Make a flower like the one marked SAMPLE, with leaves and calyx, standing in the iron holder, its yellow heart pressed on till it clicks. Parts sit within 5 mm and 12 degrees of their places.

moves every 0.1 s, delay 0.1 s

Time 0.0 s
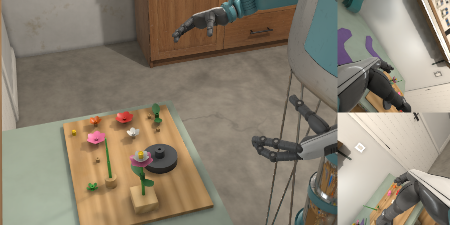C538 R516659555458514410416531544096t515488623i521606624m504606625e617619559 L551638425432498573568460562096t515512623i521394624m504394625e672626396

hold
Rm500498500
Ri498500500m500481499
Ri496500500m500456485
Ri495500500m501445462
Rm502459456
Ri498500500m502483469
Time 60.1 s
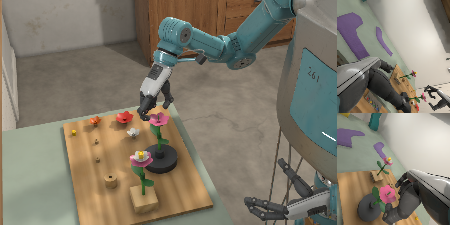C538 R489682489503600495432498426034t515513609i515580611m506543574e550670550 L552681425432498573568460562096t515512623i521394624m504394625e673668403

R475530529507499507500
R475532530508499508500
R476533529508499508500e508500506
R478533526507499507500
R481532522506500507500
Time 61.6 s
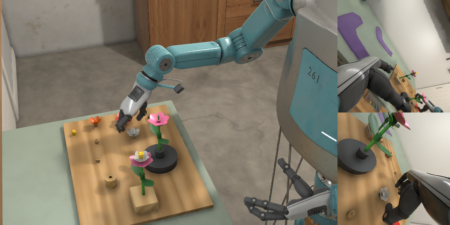C538 R469712513482597516435500424034t515513609i515580611m506543574e556670556 L552681425432498573568460562096t515512623i521394624m504394625e673668403

R500517499t501505498i501496498
R500513500t501504499i501497499
R500508500t500502499i500498499
R500503500t500501500i500498500
Ri500498500
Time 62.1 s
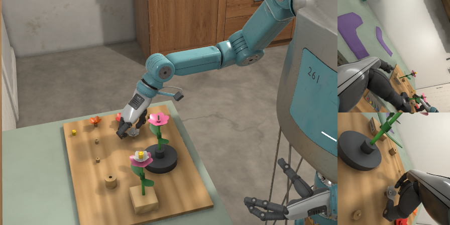C538 R469719513482597516435500424024t516520606i516574607m506543574e556671555 L552681425432498573568460562096t515512623i521394624m504394625e673668403

Rt500501500m500500498
Rt500499500m500500501
Rt501504500i501495500
hold
Ri500495500
Rt500503500i500495500
Rt500503500
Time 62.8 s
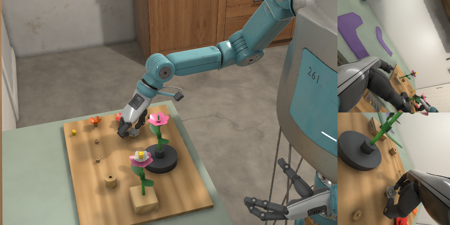C538 R469719513482597516435500424017t517524607i517567607m506543575e556671555 L552681425432498573568460562096t515512623i521394624m504394625e673668403

Rt500503500i500495500
Rt500499499i500499499
Rt500500499i500498499m500500497
R500499500t500502499i500497499
R500496500m500500497
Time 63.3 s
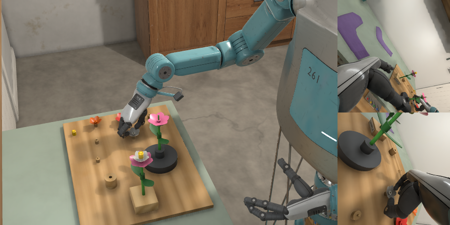C538 R469719513482597516435500424015t517525606i517565607m506543573e556671555 L551681425432498573568460562096t515512623i521394624m504394625e673668403

R500492500m500500497
R500490500
R500490501t500501499m500501498
R500491500
R500493500
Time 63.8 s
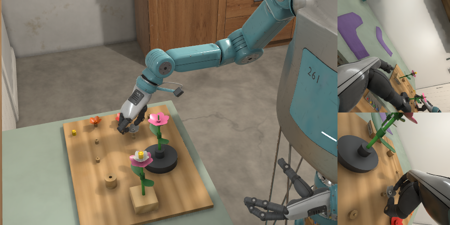C538 R469715513482597516435500424014t517526607i517566608m506544569e556670556 L552681425432498573568460562096t515512623i521394624m504394625e673668403

hold
hold
hold
R501489499500498500500
R502476498500495500500
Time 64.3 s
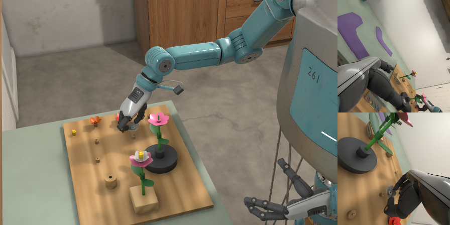C538 R469713513482597516435500424014t517526606i517566608m506544569e556670556 L552681425432498573568460562096t515512623i521394624m504394625e673668403

R504464495499493500500e493492509
R507458490498492500500
R512455484498491500500
R517456479499490499500
R521460474499490499500
